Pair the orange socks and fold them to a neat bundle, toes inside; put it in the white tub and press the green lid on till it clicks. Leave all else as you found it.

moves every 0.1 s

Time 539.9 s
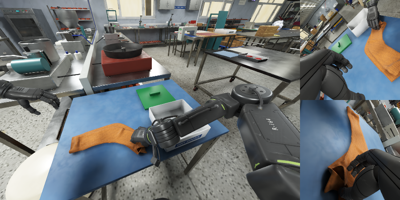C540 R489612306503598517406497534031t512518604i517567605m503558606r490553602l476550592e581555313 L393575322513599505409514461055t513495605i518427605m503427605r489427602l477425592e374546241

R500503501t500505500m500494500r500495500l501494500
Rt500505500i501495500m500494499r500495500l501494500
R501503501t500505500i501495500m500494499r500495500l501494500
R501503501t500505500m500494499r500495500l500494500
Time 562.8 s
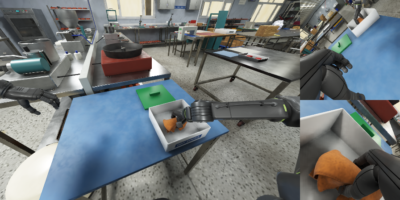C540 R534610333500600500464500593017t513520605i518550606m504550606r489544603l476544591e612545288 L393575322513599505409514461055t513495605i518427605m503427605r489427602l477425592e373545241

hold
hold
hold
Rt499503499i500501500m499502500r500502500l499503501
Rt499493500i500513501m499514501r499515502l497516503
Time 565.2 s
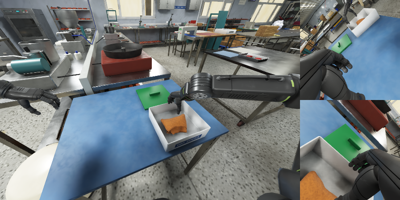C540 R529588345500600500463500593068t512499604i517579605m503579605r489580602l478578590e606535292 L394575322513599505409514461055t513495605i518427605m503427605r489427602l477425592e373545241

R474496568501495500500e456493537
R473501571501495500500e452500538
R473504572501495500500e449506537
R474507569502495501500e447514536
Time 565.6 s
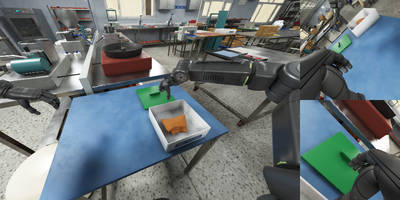C540 R519587370501600499457501590068t512499604i517579605m503579605r489580602l478578590e590533305 L394575322513599505409514461055t513495605i518427605m503427605r489427602l477425592e374545241

R476511563502496501500e448518531
R479518555
R483526547502498500500
R487531537
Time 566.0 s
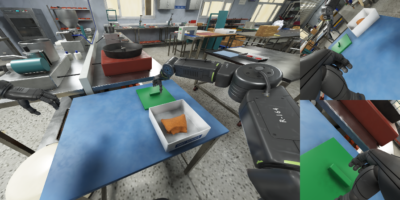C540 R511592390500600499453501588068t512499604i517579605m503579605r489580602l478578590e572540314 L394575322513599505409514461055t513495605i518427605m503427605r489427602l477425592e374545241

R491531527
R495524517
hold
hold
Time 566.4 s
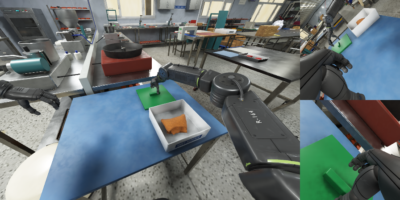C540 R508601398500600500453500588068t513499604i517579605m503579605r489580602l478578590e564548317 L394575322513599505409514461055t513495605i518427605m503427605r489427602l477425592e374545240

R501501499
hold
Rt500502500i500499500m500499500r500499500l499500500
R501502499t500506500i500495500m500495500r500494500l499494501
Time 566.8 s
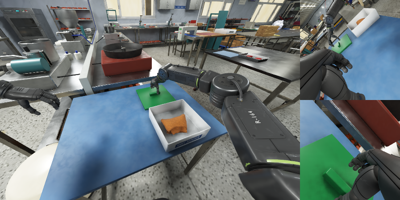C540 R508601398500600501453500588068t513499604i517579605m503579605r489580602l478578590e564548317 L394575322513599505409514461055t513495605i518427605m503427605r489427602l477425592e374545241

R501505499t500506500i500494500l499495501
R501508499t500506500i500495500m500495500r500494500l499495500
R501510499t500506500i500495500m500495500r500494500
R501510499t500505500i500495500m500495500r500495500
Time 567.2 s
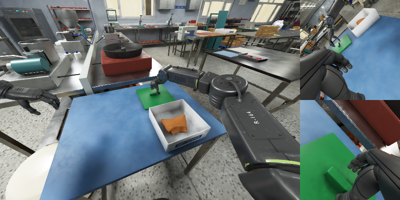C540 R508604398500600501453500588054t513506604i517573605m503573605r489573602l477570592e563549318 L394575322513599505409514461055t513495605i518427605m503427605r489427602l477425592e374545241

R501510499t500505500i500495500m500495500r500495500l500497499
R501509498t500505500i500495500m500495500r500495500l500495500
R501510498t500505500i500495500m500495500r500495500l500494500
R501508498499501500500t500504500i500495500m500495500r500495500l500494500
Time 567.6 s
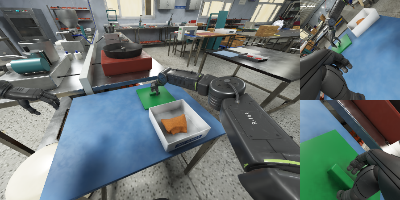C540 R508608398500600501453500588042t513512604i517567605m503567605r489566602l477566592e563551318 L394575322513599505409514461055t513495605i518427605m503427605r489427602l477425592e374545241

Rt500504500i500495500m500495500r500495500l500494500
Rt500504500i500495500m500495500r500495500l500494500
R501500499t500504500m500496500r500495500l500495500
Rt500504500i500495500m500496500r500495500l500495500
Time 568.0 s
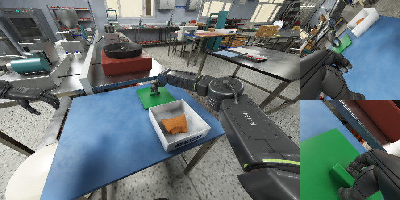C540 R508609398500600500454500589033t513517604i517562605m503561605r489560602l477559591e563552318 L394575322513599505409514461055t513495605i518427605m503427605r489427602l477425592e374545241

Rt500504500i500495500m500496500r500495500l500495500
Rt500504500i500495500m500496500r500495500l500495500
Rt500501500i500495500m500496500r500495500l500495500
Rt500499500i500494500m500496500r500495500l500495500
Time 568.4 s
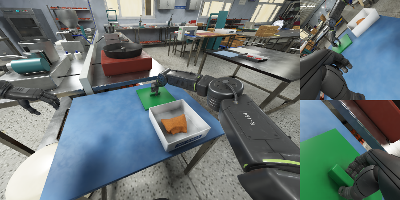C540 R508609398500600500454500589026t513519605i517559606m503557605r489554602l477553592e563552318 L394575322513599505409514461055t513495605i518427605m503427605r489427602l477425592e374545241

Ri500494500m500496500r500495500l500495500
Ri500493500m500496501r500495500l500495500
Ri500492499m500496500r500495500l500495500
Ri500492499m500495500r500495500l500496500
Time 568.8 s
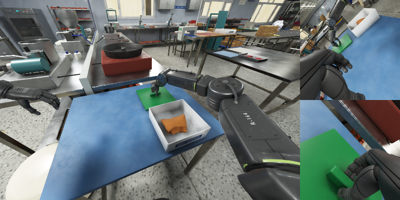C540 R508609398500600500454500589024t512516605i517553606m503552606r489548602l477547592e563552318 L394575322513599505409514461055t513495605i518427605m503427605r489427602l477425592e374545241

Ri500492499m500494500r500495500
R501493499i500494500m500495500r500495500
R501480499i500494500m500495500e499490499
R501466499t500504500m500499500r500497500l500499500e499483499
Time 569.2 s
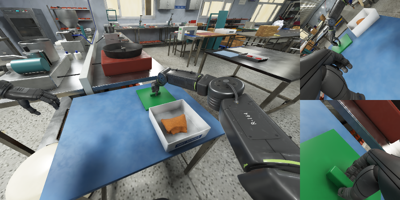C540 R508608398500600500454501589017t513516605i517546606m503546605r489543602l477544592e563551318 L394575322513599505409514461055t513495605i518427605m503427605r489427602l477425592e374545241

R501457498t501511498i500496498m500499499l500498500e499479498
R502453496t501518496i500494496m500498498e502479496
R503453493t501521494i499491495m500496497r501496498e504479496
R508460482t501519495e519477491
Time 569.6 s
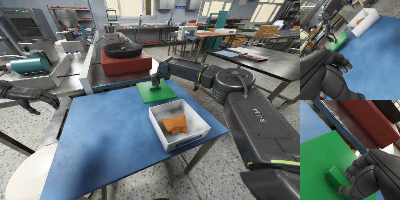C540 R508591397500600500454500589013t513520604i518546605m503545605r489542603l477542592e564543316 L394575322513599505409514461055t513495605i518427605m503427605r489427602l477425592e374545241

R514471465t501520495i499487495m501494498r501495498l500498500e536475486
R520483450r501496498e549477480
R523491441t500520495e554481475
R525497435m500495498e554488472
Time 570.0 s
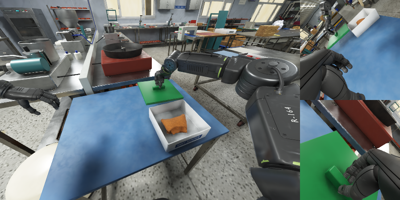C540 R514583383500600501454500589013t514519605i518546605m504544605r489541602l477541592e579534310 L394575322513599505409514461055t513495605i518427605m503427605r489427602l477425592e374545241

R526500431e553493469
R527502428e551497466
R527502427t499520494m500494497r500499500e549500463
R525502432e542504465
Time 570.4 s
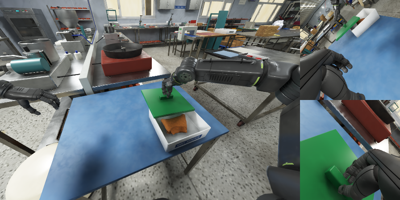C540 R523583359500600501454499589013t514520605i518546606m503544605r489540601l477540592e598532298 L394575322513599505409514461055t513495605i518427605m503427605r489427602l477425592e374545241

R521503441e535507469
R517504453
R514506462
R512508468
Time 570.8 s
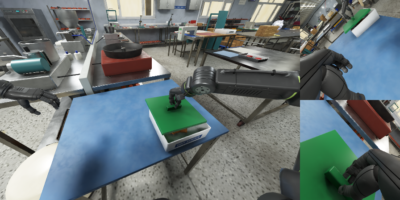C540 R529584341500600501454499589013t513519605i518546605m503544605r489540601l477540592e609535288 L394575322513599505409514461055t513495605i518427605m503427605r489427602l477425592e374545241

R511510471
R509509478t499521494r500501501
R505506487499500501500
hold
